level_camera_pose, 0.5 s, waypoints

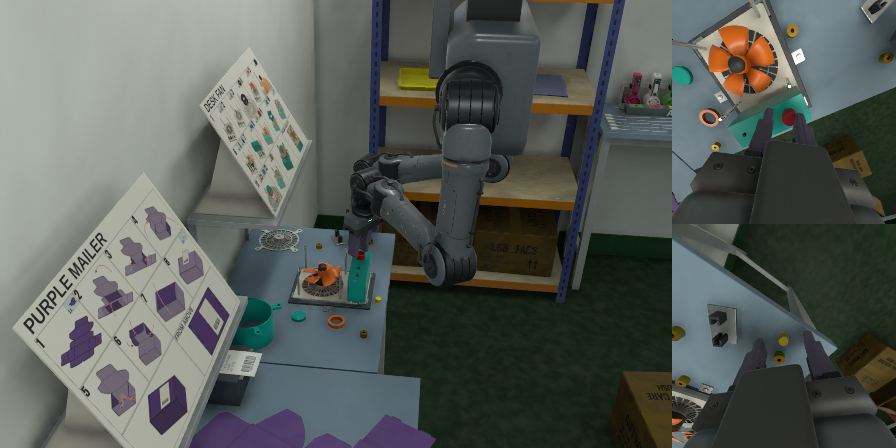R 90 1105 1830, 0 100 0, 80 0 60, 54. L 56 1016 1579, -9 99 8, 70 0 72, 30. Base. Camera 1134, 0 51 86, 100 0 0
R523776707500600500580500560054 L514754645491599508570500572030 B500500500

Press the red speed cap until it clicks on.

R522776707 L512756643500600500570500572030
